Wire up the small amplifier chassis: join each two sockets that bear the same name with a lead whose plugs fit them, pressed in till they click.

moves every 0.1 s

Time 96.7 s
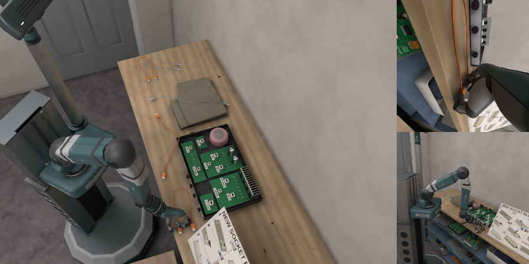C556 R477850354523572435594500533006t517531606i518561608m507543575e434721378

R499498500t500502499i500497499m500500499
R499493499t502509495i502490495m500500497
R500484499t502517490i503485490
R500478500t502513493i502489493m500500497
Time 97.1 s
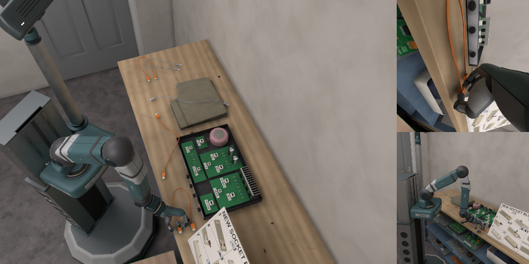C556 R476846353523572435594500533004t517532606i519559607m507543572e432718378

R500478500t501508496i501492496m500500497
R500482500i500493496m500500497
R500490499m500500497
Rm500500497
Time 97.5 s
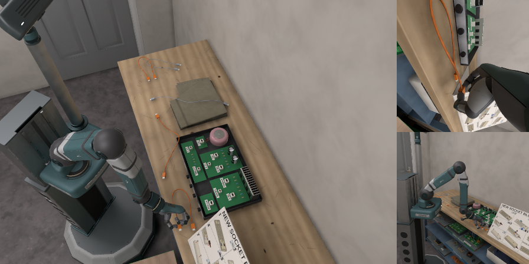C556 R476839353523572435594500533004t518533606i518560607m507543569e427711380

R500500500
Rm500500497
hold
Rm500500497
hold
R500499500
